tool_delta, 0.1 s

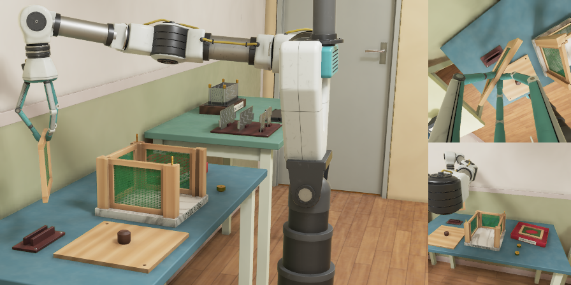R -419 371 1642, 5 100 -1, 99 -5 16, 4, tips 0 -16 198, 4 3 196, -4 3 197. Base. Camera 1407, 0 22 97, 100 -2 0

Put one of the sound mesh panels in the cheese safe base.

R512522478497499476533t500536484i485473487m516473486 B500500500
